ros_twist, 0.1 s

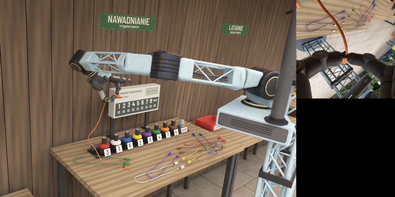R 732 254 447, -32 -65 -68, 7 -74 67, 7, tips 0 -17 158, 30 105 172, 0 13 160, -30 107 171. Camera -219 1374 868, 53 -80 -28, -82 -57 8

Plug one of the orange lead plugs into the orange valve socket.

twist: {linear: {x: 0.007, y: -0.004, z: 0.277}, angular: {x: -0.31, y: -0.23, z: 0.03}}
gripper: {position: 0.000}
thumb: {thumb_x: 0.000, thumb_y: 0.000, thumb_z: 0.000}
index: {index_x: 0.000, index_y: 0.000, index_z: 0.000}
middle: {middle_x: 0.000, middle_y: 0.000, middle_z: 0.000}
ring: {ring_x: 0.000, ring_y: 0.000, ring_z: 0.000}
